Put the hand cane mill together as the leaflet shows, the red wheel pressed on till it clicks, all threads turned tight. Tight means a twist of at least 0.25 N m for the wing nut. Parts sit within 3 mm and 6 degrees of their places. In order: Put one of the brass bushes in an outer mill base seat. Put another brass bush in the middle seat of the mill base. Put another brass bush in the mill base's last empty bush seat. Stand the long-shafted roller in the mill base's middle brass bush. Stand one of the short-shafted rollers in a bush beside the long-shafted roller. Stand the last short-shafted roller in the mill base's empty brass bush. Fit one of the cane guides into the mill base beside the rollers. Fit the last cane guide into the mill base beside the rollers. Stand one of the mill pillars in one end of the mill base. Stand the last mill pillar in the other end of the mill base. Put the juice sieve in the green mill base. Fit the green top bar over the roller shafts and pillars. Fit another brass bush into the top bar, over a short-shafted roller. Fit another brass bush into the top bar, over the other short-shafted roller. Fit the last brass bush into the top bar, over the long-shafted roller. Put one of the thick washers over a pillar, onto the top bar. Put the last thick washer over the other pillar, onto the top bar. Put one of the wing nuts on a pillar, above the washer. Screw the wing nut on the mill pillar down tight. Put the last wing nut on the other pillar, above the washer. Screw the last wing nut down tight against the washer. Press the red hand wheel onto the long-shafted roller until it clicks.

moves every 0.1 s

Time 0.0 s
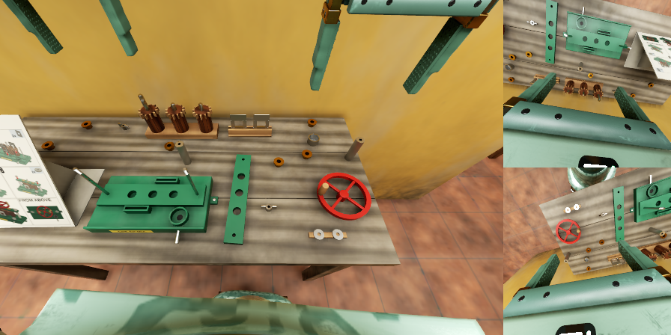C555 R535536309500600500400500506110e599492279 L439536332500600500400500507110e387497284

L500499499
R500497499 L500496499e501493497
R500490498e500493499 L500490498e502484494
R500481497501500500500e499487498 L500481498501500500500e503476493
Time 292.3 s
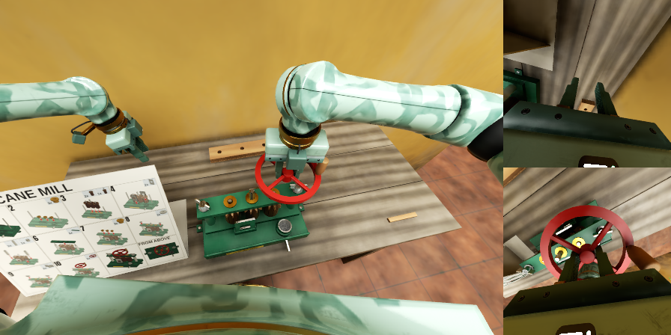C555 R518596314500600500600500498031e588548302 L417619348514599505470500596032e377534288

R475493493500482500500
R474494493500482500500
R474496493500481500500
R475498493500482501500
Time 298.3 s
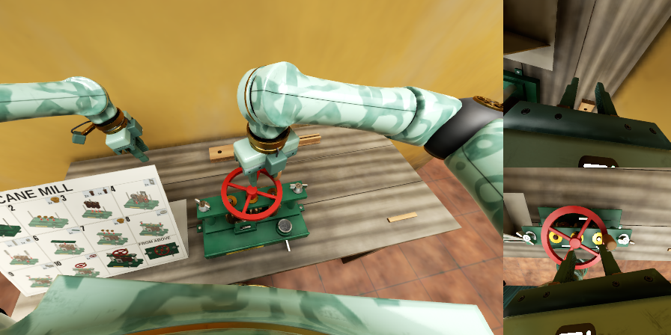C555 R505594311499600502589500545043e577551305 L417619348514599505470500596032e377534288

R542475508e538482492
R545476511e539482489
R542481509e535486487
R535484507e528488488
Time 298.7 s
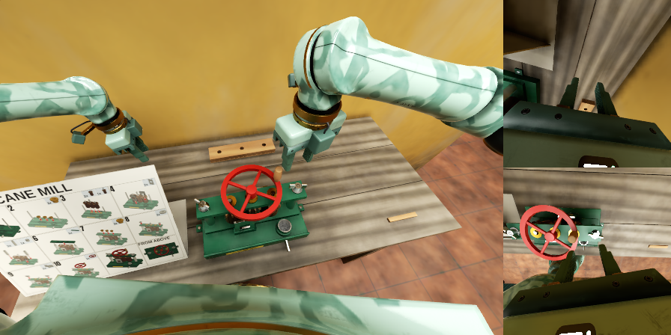C555 R525583315499600502589500545043e592544300 L417619348514599505470500596032e377534288

R524488505e519491491
R515492503e511495494
R508496501
hold
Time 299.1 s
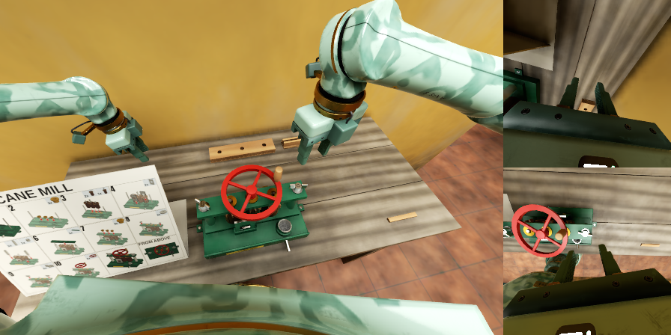C555 R531581316499600502589500545043e599542297 L417619348514599505470500596032e377534288

hold
hold
hold
hold
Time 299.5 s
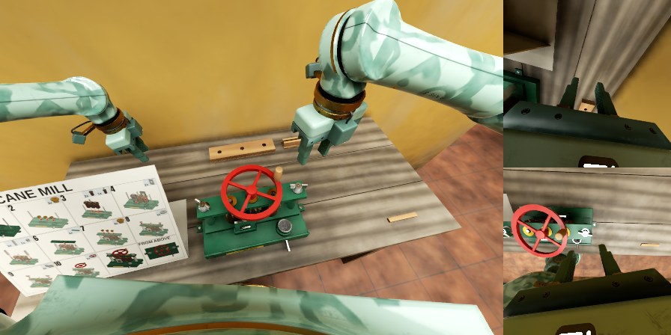C555 R531581316500600502589500545043e599542297 L417619348514599505470500596032e377534288

hold
hold
hold
hold
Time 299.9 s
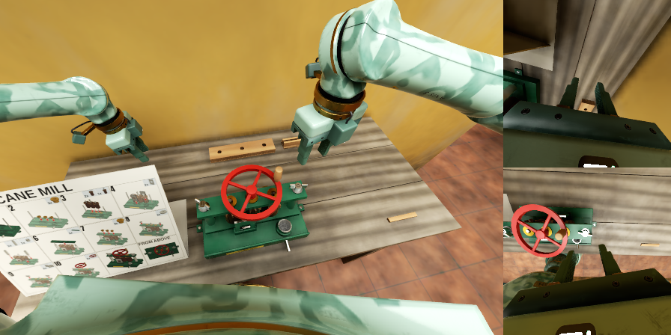C555 R531581316500600502589500545043e599542297 L417619348514599505470500596032e377534288

done
